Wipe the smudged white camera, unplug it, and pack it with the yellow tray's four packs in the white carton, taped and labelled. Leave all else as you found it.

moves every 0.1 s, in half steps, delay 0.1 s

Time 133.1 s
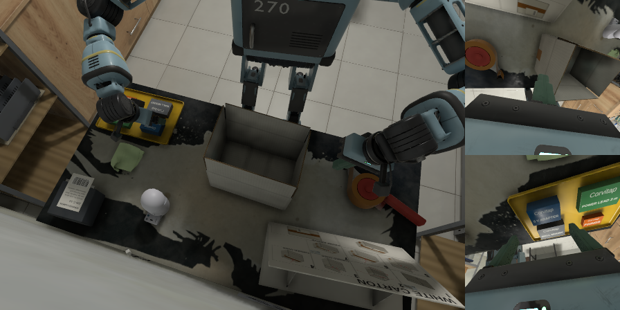C567 R422717382512592537404501529101e401647435 L561671318469594511411467530000e639639354

hold
hold
hold
hold
L497500501
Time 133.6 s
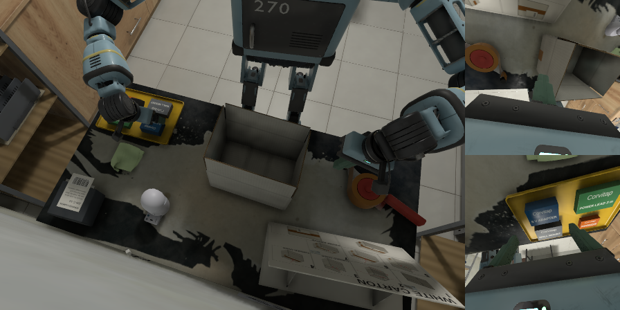C567 R422718382511592538404500529101e402647435 L561671318469594511411467530000e639638354

L497500503
hold
hold
hold
Re497490497
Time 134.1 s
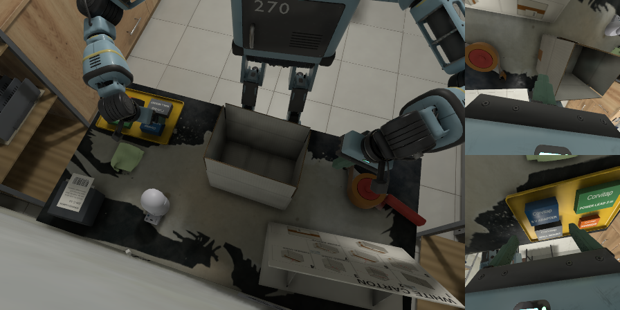C567 R422718382511592538404500529101e402647435 L560671318469594511411467530000e639639354

Re492478493
Re491472490
Re491472490
Re491470490
